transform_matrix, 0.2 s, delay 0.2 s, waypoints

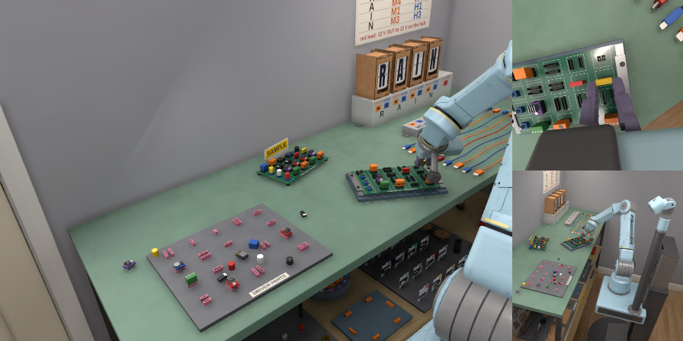R 444 -397 60, 45 -29 -84, -53 -85 0, 18. Base. Camera -110 469 577, 75 -47 -47, -57 -82 -8
matrix: 0.714 -0.533 0.453 0.444 -0.448 -0.846 -0.290 -0.397 0.538 0.004 -0.843 0.060; gripper: 0.018
base: 0.000 0.000 0.000

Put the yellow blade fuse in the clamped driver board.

matrix: 0.761 -0.533 0.369 0.447 -0.476 -0.846 -0.240 -0.400 0.440 0.006 -0.898 0.055; gripper: 0.000
base: 0.000 0.001 0.000
